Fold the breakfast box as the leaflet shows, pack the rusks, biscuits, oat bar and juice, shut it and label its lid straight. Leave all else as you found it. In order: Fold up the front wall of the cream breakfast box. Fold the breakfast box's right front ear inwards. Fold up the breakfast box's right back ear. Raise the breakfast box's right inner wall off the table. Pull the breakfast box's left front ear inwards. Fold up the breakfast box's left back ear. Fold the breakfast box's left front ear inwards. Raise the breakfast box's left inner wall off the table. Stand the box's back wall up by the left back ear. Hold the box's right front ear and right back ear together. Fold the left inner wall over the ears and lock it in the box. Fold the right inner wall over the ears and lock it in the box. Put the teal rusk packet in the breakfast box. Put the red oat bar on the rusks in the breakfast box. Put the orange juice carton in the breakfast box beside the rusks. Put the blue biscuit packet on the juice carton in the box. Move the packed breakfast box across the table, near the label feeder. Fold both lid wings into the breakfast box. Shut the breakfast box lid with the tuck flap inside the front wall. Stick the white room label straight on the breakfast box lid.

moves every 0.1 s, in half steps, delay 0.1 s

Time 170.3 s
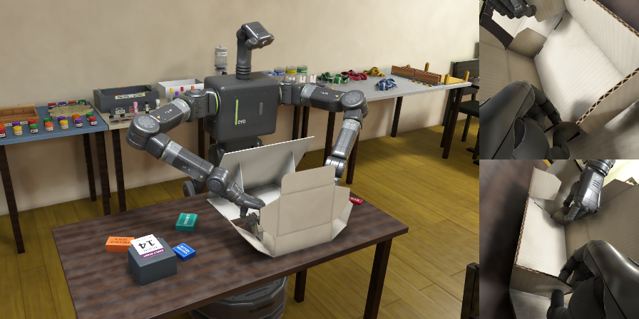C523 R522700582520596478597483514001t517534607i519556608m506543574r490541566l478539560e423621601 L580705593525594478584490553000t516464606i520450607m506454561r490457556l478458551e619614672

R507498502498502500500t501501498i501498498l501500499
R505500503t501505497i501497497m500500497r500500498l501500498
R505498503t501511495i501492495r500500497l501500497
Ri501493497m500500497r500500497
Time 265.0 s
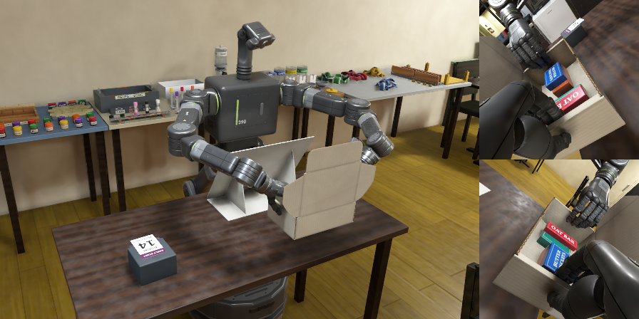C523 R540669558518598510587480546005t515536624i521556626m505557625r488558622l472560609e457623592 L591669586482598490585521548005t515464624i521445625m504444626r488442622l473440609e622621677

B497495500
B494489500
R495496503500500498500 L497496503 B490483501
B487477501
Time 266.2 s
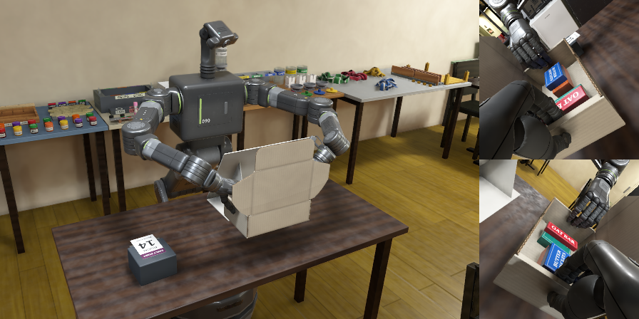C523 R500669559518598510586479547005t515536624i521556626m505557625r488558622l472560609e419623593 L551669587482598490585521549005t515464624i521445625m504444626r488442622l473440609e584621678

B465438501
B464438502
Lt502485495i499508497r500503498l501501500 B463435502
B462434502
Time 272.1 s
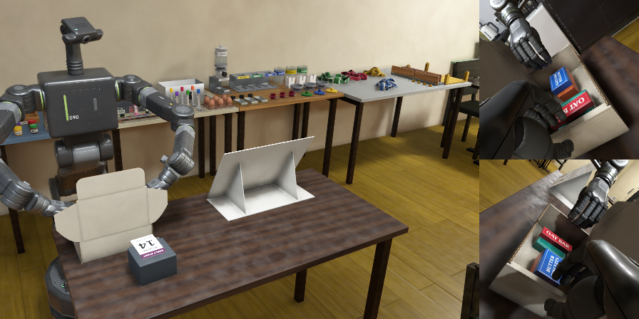C523 R370691561518598511586479547027t515526624i521568625m504568625r487568621l473569609e289635594 L421691590482598490583521552027t514474624i521432626m504432626r488432621l472430609e446634680

R475452492520528499500 L521452517509474518500
R470464489524534498500 L526464522512466522500m500501500
R469468491524534498500 L527468524512464522500
R469470491524534498500e453488504 L527468524510466522500
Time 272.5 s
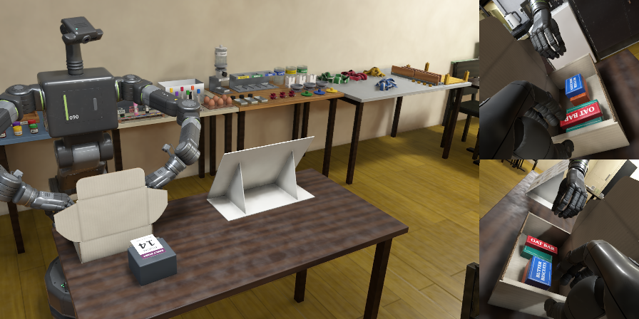C523 R365683559522596520593473526027t515526624i521568625m504568625r488568621l473570609e281632594 L425682594472596492569526567027t514475624i521432626m504432626r488432621l472430609e451630686

R467468492525534500500 L527470524510466522500
R468468489527536499500 L525470525512466522500
R468470489526536497500 L525470525512466522500
R468470489524536498500 L526470522512466522500e522484544
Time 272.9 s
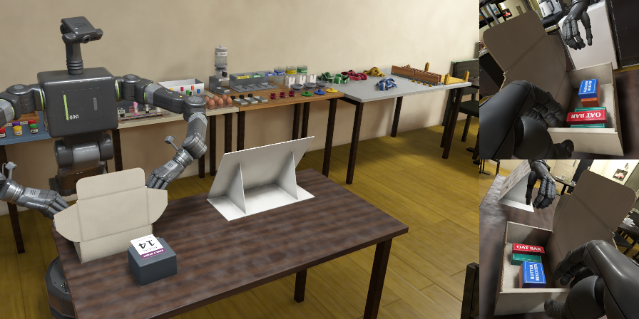C523 R359677557528591530596471499027t515526624i521568625m504568625r488568621l473570609e271629595 L430677598460591491547529583027t514475624i521432626m504433626r488432621l472430609e457629696

R468470489524534498500 L526470522510466522500e520482545
R472470488524534498500 L527470518512466522500
R478470485524534498500e468498510 L528470512512464524500
R484472479525534500500 L528474503512464524500e509496527
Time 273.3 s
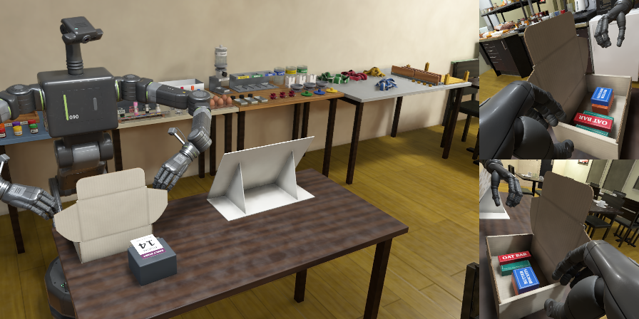C523 R354671555538585537592472472027t515526624i521568625m504568625r488568621l473570609e262628597 L434671601449585487522527594027t514475624i521432626m504433626r488432621l472430609e461625705

R491472473525534500500 L528472495510466522500e506498517
R498470468524536498500 L530472486510466522500
R506472466524536498500 L530472478512466522500
R511474462524536498500 L530474472512464522500
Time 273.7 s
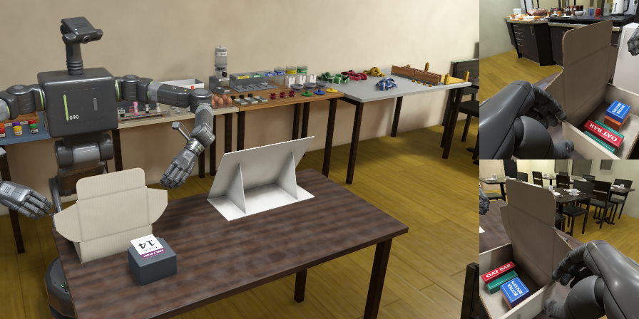C523 R353666549548578541582478446027t515526624i521568625m504568625r488568621l473570609e258627598 L440666599440578480495522598027t514475624i521432626m504433626r488432621l472430609e462624709

R516474459524534498500 L528474466511466520500
R519474454525534500500 L531474461512466522500
R523472453525534500500 L530474457512466522500
R524472455524534498500 L530474457510466522500
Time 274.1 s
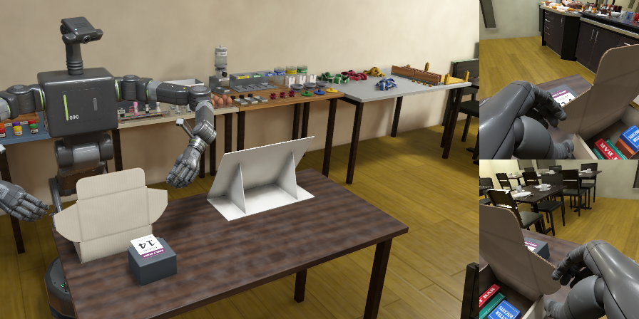C523 R357661540558570541567489426027t515526624i521568625m504568625r488568621l473570609e261624597 L446661592435570472470511595027t514475624i521432626m504433626r488432621l472430609e462620706

R520474458522534498500 L529474460509466520500
R515480469516526500500 L522480472508474515500
R507488486508514500500 L509486485504486507500
R501494498
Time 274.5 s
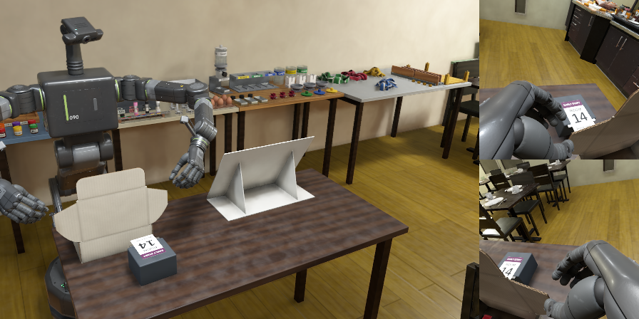C523 R361656533566565538551500414027t515526624i521568625m504568625r488568621l473570609e266621595 L451656584433564463451500587027t514475624i521432626m504433626r488432621l472430609e460616701

L499498502
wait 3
R501500504
L497500503
hold
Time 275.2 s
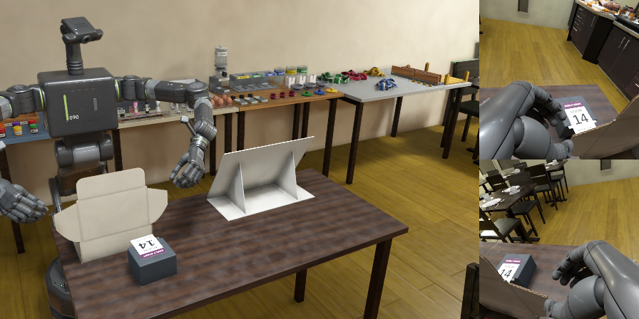C523 R361656532566564538550500413027t515526624i521568625m504568625r488568621l473570609e266620595 L451656584433564462451500587027t514475624i521432626m504433626r488432621l472430609e460615701

hold
hold
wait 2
Le500520500
Le500536502
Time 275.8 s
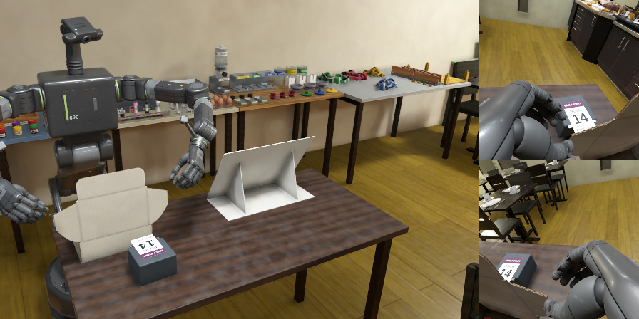C523 R361656533566564538550500413027t515526624i521568625m504568625r488568621l473570609e266621595 L450657584433564462451500587027t514475624i521432626m504433626r488432621l472430609e460615701

Le500544502
Re502494500 Le498542500
Le496544501
Le495542495
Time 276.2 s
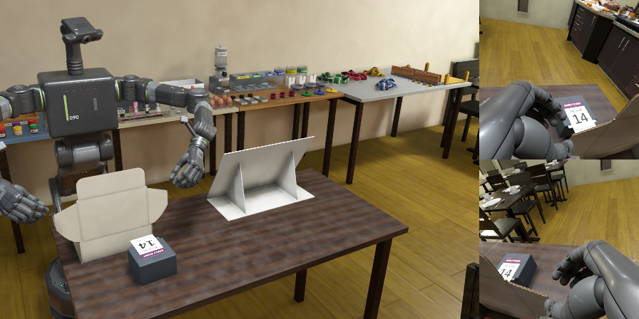C523 R361657533566564538550500413027t515526624i521568625m504568625r488568621l473570609e266620595 L450657584433564462451500587027t514475624i521432626m504433626r488432621l472430609e460622701

Le493544496
Le490544494
hold
hold
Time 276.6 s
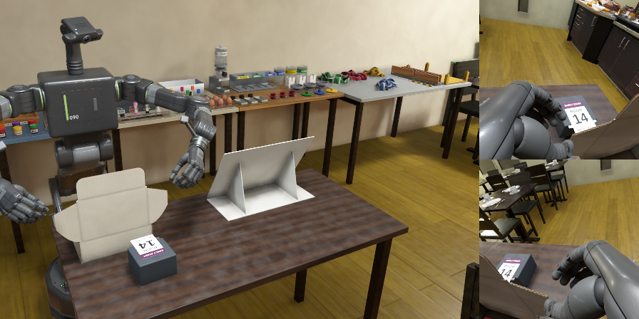C523 R361656533566564538550500413027t515526624i521568625m504568625r488568621l473570609e266620595 L451657584433564462451500587027t514475624i521432626m504433626r488432621l472430609e459631701

hold
hold
hold
Re502518500
Re500530502
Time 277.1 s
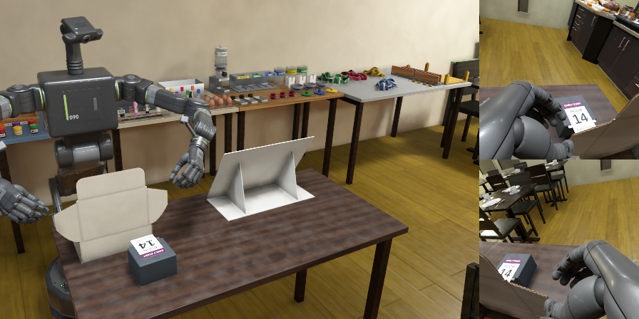C523 R361656533566564538550500413027t515526624i521568625m504568625r488568621l473570609e266620595 L450656584433564462451500587027t514475624i521432626m504433626r488432621l472430609e459632701

R499498504e500536502
Re503534503
Re505536503
Re509536502
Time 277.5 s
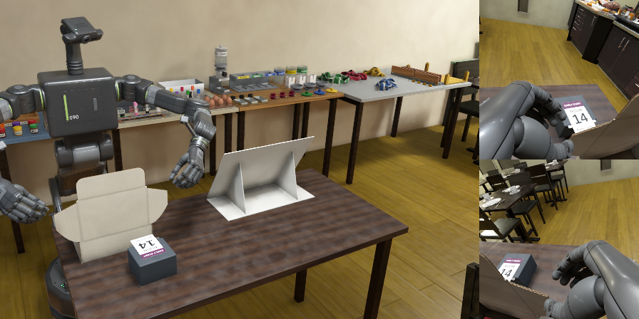C523 R361656533566564538550500413027t515526624i521568625m504568625r488568621l473570609e266625595 L450656584433564462451500587027t514475624i521432626m504433626r488432621l472430609e459632701

Re509536504
Re511532503
hold
hold
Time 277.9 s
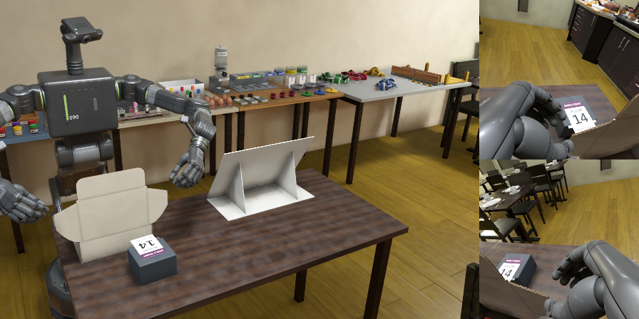C523 R361656533566564538550500413027t515526624i521568625m504568625r488568621l473570609e267632596 L450656584433564462451500587027t514475624i521432626m504433626r488432621l472430609e459632701

hold
R511510510 L486510495
R523522517 L472520488
R530530521 L463530485
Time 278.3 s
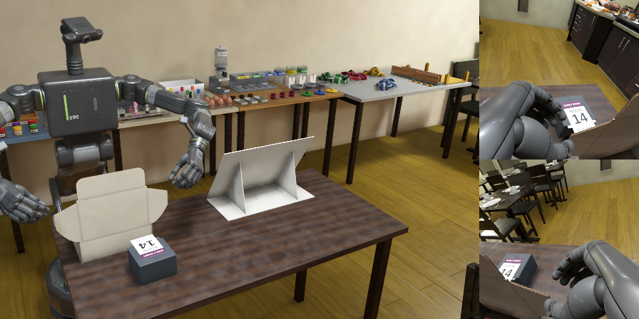C523 R362658534566564538550500413027t515526624i521568625m504568625r488568621l473570609e267633596 L449658583433564462451500587027t514475624i521432626m504433626r488432621l472430609e458632701

R530526519 L467528484500500500500
R530526519 L469526485
R528524520 L472522487
R518514514 L482516492
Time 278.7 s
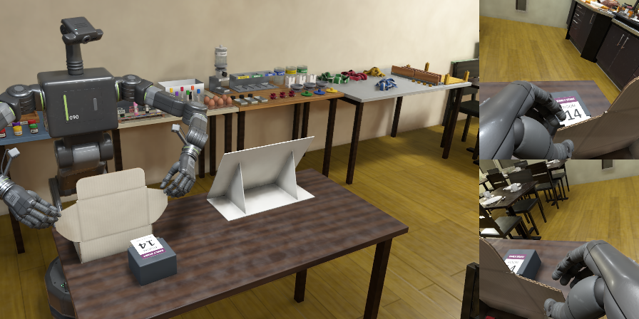C523 R368663537566564538550500413027t515526624i521568625m504568625r488568621l473570609e269636597 L443664580433564462451500587027t514475624i521432626m504433626r488432621l472430609e457635698

hold
hold
R499498502
hold
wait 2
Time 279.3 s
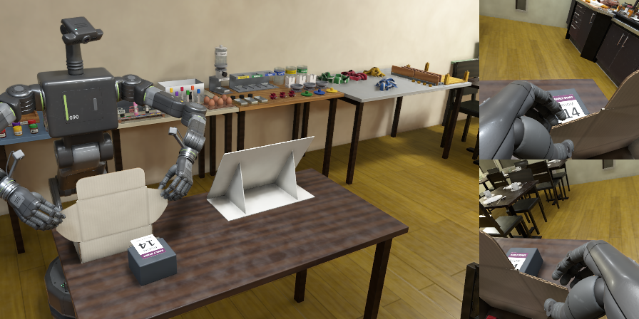C523 R370665538566564538550500413027t515526624i521568625m504568625r488568621l473570609e270637597 L441665579433564462451500587027t514475624i521432626m504433626r488432621l472430609e456636697

L500496502
R498496500
hold
L499496502
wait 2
Rt500505500i500496500m500495500r500496500l500495500 Lt501495500i500507500m500505500r500504500l500505500
hold
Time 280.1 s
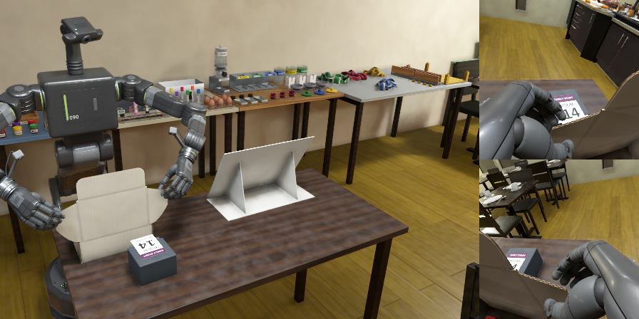C523 R370665538566564538550500413027t515526624i521568625m504568625r488568621l473570609e270637597 L441665579433564462451500587027t514475624i521432626m504433626r488432621l472430609e456636697

Rt500505500i500496500m500495500r500496500l500495500 Li500507499m500506499r500504500l500505500
Rt500504500i500496500m500495500r500496500l500495500 Lt500496500i500507499m500506499r500504500l500505500
Rt500504500i500496500m500495500r500496500l500495500 Li500506500m500505500r500504500l500505500
Rt500504500i500495500m500495500r500495500l500495500 Lt500496500m500504500r500504500l500505500
